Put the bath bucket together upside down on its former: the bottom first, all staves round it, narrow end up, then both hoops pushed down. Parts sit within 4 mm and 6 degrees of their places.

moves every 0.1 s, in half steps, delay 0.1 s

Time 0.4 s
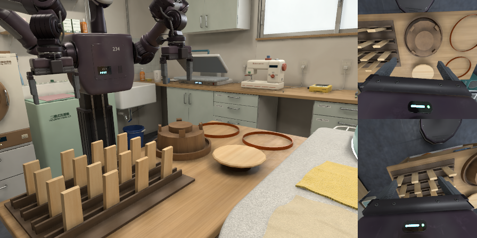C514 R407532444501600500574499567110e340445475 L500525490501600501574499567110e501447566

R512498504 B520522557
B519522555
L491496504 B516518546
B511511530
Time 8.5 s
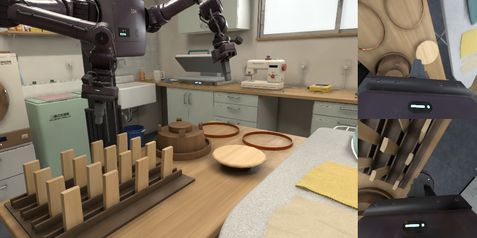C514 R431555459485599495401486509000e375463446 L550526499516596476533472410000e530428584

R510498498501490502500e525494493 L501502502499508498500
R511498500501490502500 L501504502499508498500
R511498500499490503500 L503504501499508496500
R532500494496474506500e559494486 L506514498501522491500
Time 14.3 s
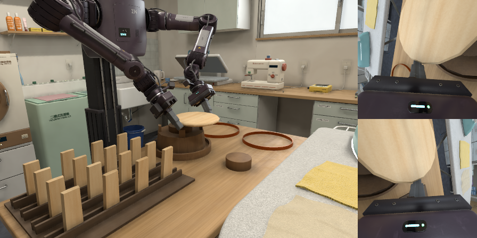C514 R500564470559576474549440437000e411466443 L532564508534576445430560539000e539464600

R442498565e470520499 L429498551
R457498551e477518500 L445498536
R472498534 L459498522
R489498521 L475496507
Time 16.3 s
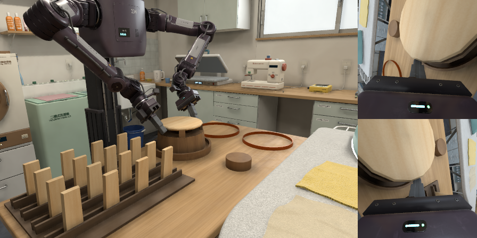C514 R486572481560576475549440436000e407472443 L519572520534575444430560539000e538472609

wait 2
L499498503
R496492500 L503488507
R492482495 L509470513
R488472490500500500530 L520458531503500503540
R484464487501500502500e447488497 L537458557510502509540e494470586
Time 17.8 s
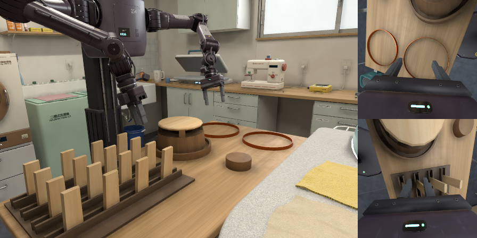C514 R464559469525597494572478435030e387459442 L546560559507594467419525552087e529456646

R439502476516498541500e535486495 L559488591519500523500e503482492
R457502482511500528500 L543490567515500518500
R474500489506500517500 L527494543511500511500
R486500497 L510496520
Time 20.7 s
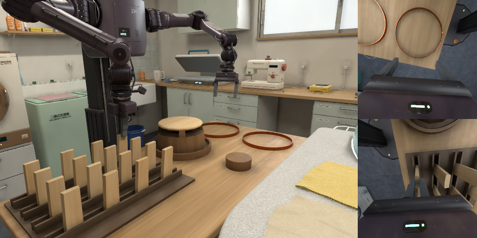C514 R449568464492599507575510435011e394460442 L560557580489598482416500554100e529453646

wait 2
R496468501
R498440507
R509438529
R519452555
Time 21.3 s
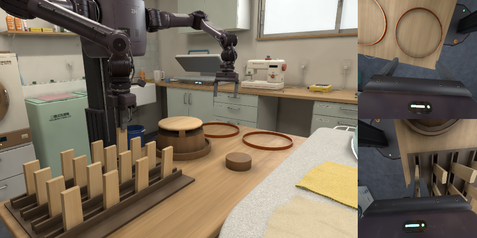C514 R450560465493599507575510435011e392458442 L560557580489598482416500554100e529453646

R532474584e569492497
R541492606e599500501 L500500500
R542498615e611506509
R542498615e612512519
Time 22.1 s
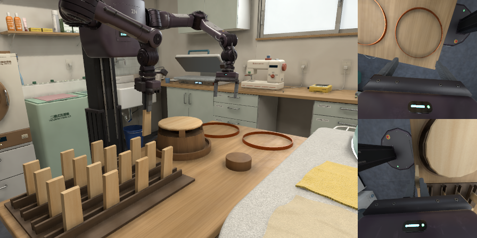C514 R469556509492599506576510435011e431460448 L560557580489598482416500554100e529453646

R559516552
R540510532
R518504514
hold
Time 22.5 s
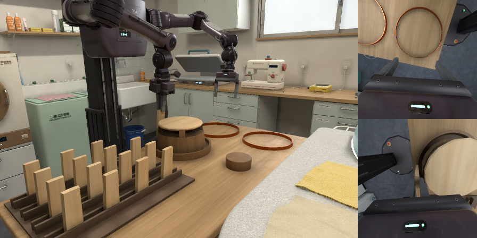C514 R480559519492599507575511435011e446464458 L561557581489598482416500554100e529453646

hold
hold
hold
hold
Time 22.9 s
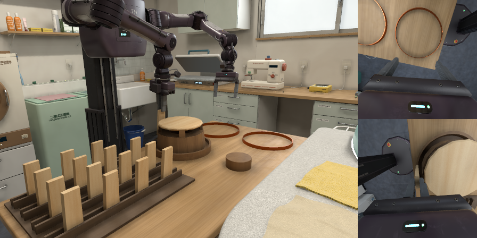C514 R481559520492599507575510435011e447464459 L560557580489598482416500554100e529453646

R506506493
R512514487498500501500
R508520488
R502522495
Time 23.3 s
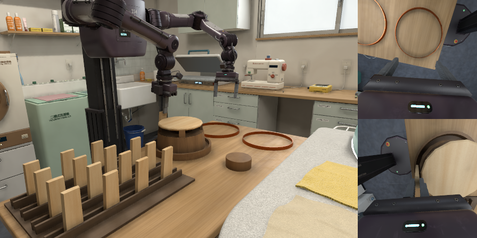C514 R483561518491599506575510435011e448465459 L561557580489598482416500554100e529453646

R499520498
R497514499
R498508501
R498506501500500500510
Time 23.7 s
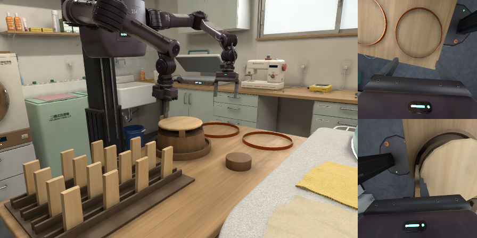C514 R483565518492599506575510435011e448467460 L561557580489598482416500554100e529453646

R497502499500500500508
hold
hold
hold
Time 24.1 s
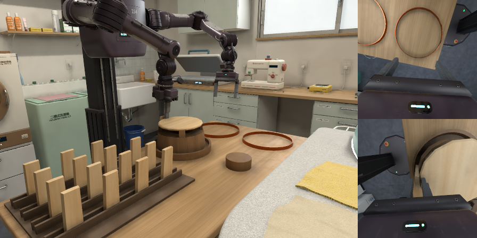C514 R483566518491599506575510435021e448467460 L561557580489598482416500554100e529453646

hold
hold
hold
hold
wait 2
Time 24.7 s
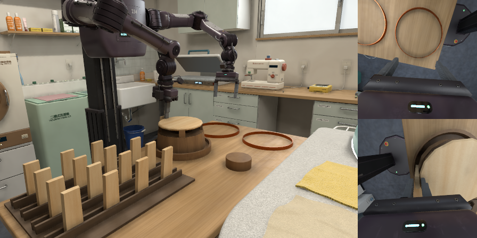C514 R483566518491599506575510435019e448467460 L561557580489598482416500554100e529453646

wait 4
R496498500
hold
hold
R497500499
R497496499
R499476496
R498458488500500500511
R486460452
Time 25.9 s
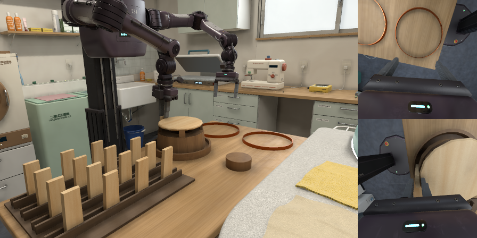C514 R483564517492599506575510435019e448466460 L561557580489598482416500554100e529453646

R473470414
R465482391502500499500
R463490386e418474454
R465496387
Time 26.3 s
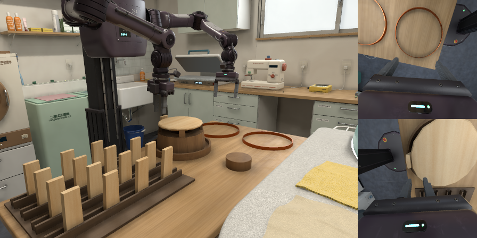C514 R479557501492599506575510435030e435460450 L561557581489598482416500554100e529453646

R466500389
R463504388
R463508388
R464512390500500500500
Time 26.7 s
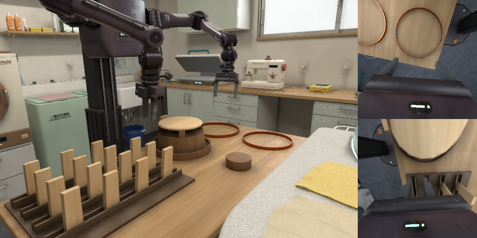C514 R472557476492599507576511435030e417456443 L561557580489598482416500554100e529453646

R468512399
R474508422
R482506449
R491502476
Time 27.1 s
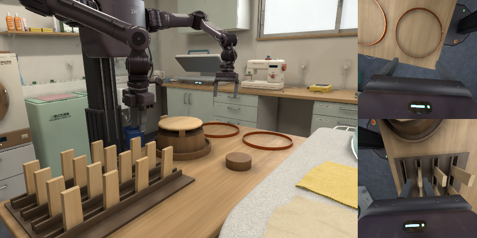C514 R465560456492599507576511435030e406456442 L560557580489598482416500554100e529453646

hold
hold
hold
hold
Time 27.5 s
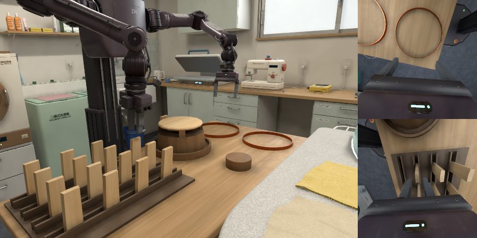C514 R464560451492599507576511435030e404456441 L560557580489598482416500554100e529453646

hold
R497518503e515500501
R495534504e518508502
R495532504
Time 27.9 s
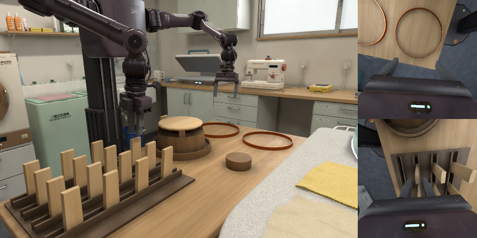C514 R464563451492599507576511435030e405456442 L560557580489598482416500554100e529453646

R495524504
R496514501
R496508501
hold
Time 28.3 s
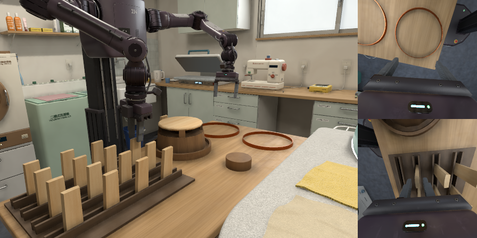C514 R463568452492599507576511435030e407458442 L560557580489598482416500554100e529453646

hold
R500498500500500500470
hold
R498500501
hold
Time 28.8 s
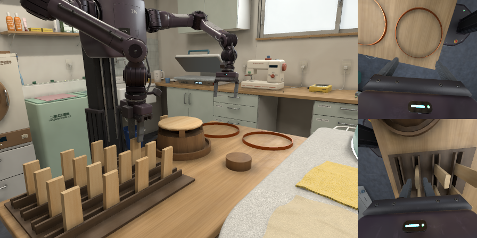C514 R464568452491599507575511435030e407459442 L560557580489598482416500554100e529453646

hold
hold
hold
hold
R498468501
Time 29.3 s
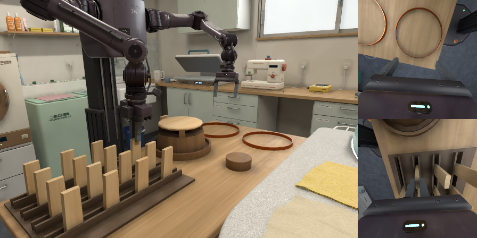C514 R463568452492599507576511435011e407459442 L560557580489598482416500554100e529453646

R498438505
R497436531502504499500
R497452563502508499500
R497474593500512500500
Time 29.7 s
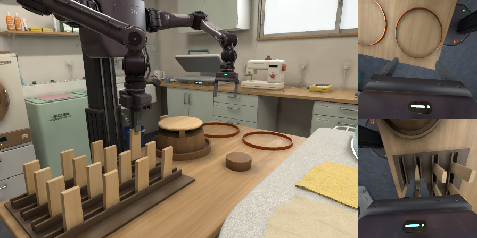C514 R464558455492599507575511434011e404455441 L560557580489598482416500554100e529453646

R501492613500514500500
R500500622500514500500
R500498622500514500500e559508507
R498498623500514500500e572508513
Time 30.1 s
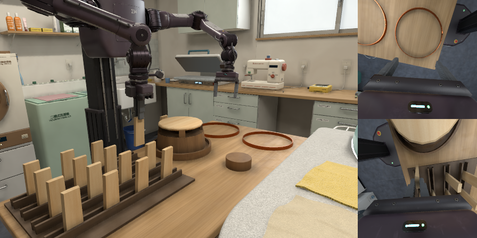C514 R464555478493599508568510427011e409456442 L560557580489598482416500554100e529453646

R502498621500516500500
R512500620502516499500
R524500617502516499500
R539498613500516500500
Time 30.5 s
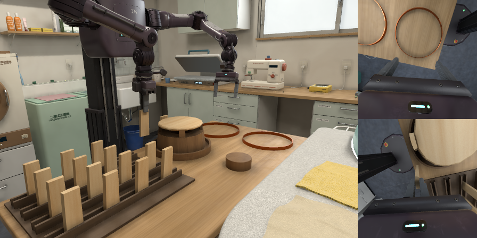C514 R465555505494599508559510420011e426460446 L560557580489598482416500554100e529453646

R557500603500516500500e609498567
R575510572502514499500e590490566
R586516535501514497500e561500554
R571516505501510497500
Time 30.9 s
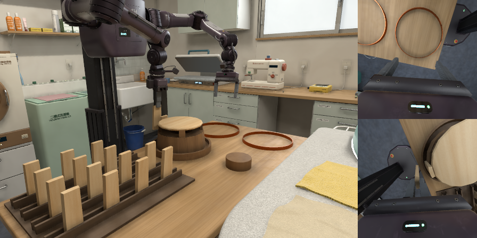C514 R478556527494599509549510414011e449461460 L561557581489598482416500554100e529453646

R546512487
R520508486500502500500
hold
hold
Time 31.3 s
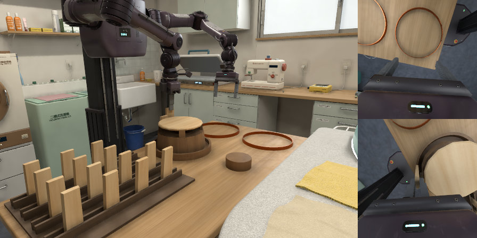C514 R490559526495599509545511411011e453462464 L561557580489598482416500554100e529453646

hold
R504504494
R510512488499500503500
R505520490
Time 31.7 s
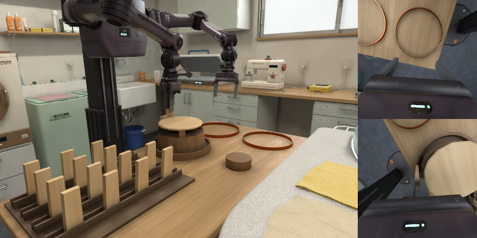C514 R490560526495599509545510411011e454462465 L561557581489598482416500554100e529453646

R497522493
R496518495
R497514497
R496510500
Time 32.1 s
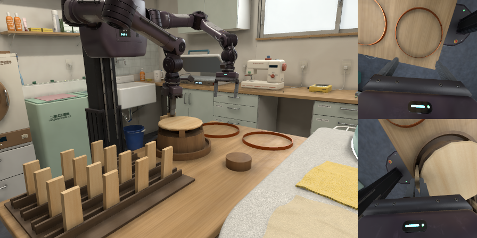C514 R491564524494599508545510411011e454465466 L561557580489598482416500554100e529453646

R496506500500500500510
R497502499500502500508
hold
R497498499500500500500
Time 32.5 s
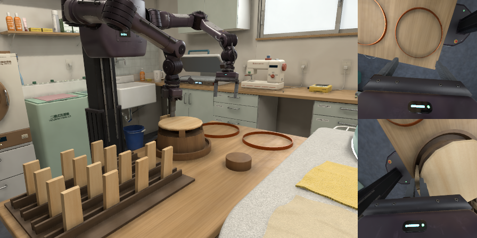C514 R491566524494599509544510411011e454466466 L561557580489598482416500554100e529453646

hold
hold
hold
hold
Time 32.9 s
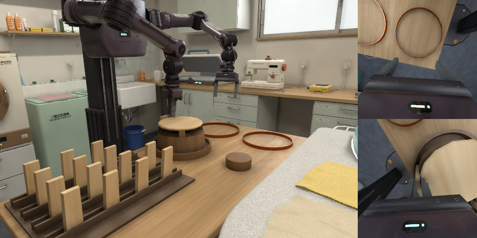C514 R491566524493599509544511411019e454466466 L561557580489598482416500554100e529453646

R499474496
R498454484500498500511
R492458445500492500500
R483474406500488500500
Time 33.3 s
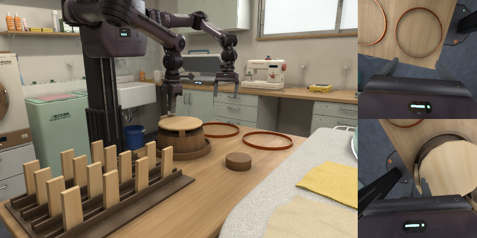C514 R491560521493599508546510412019e453463464 L561557581489598482416500554100e529453646

R479484384501486497500
R477490380502484499500
R477494380500484500500
R478498382500484500500
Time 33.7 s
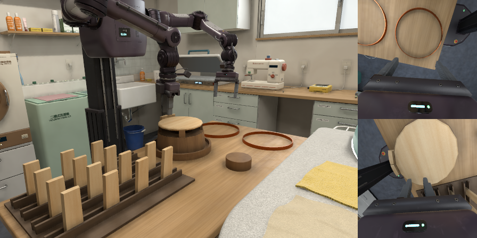C514 R487557496493599508555511418030e439456453 L560557580489598482416500554100e529453646

R478500382500484500500e450480476
R479502379500484500500e456484480
R479506379499484498500e463492487
R477510380499484498500e470496490
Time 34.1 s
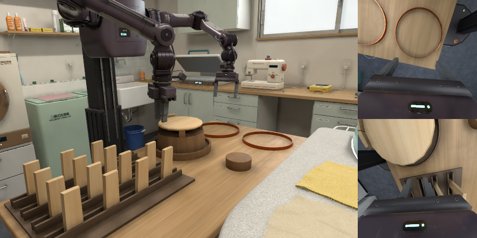C514 R483557469493599508565511425030e427453446 L561557581489598482416500554100e529453646

R477510385500484500500e483494494
R480510392502484499500
R485508418500488500500
R488506447500492500500
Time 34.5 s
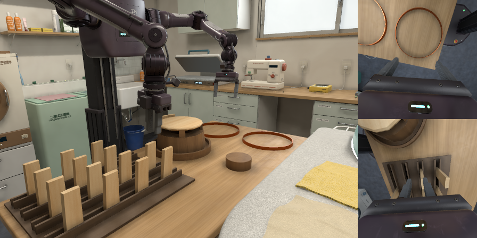C514 R479560444492599508574511433030e421451445 L560557580489598482416500554100e529453646

R494502474
hold
R498498501497500499500
hold
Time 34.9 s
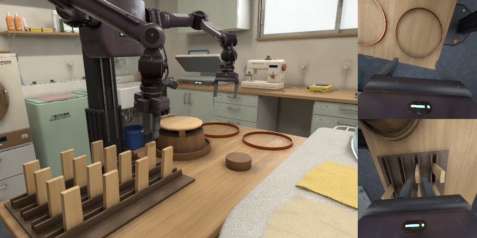C514 R478560439492599508575511435030e421452444 L560557580489598482416500554100e529453646

hold
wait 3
R499500503
hold
hold
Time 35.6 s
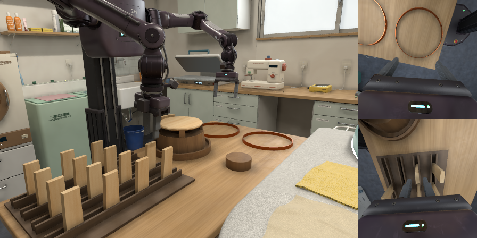C514 R479561439492599507575510435030e421452444 L560557580489598482416500554100e529453646

R496498501
hold
R496508501
R494524502
R492530501501500502500
R492526501
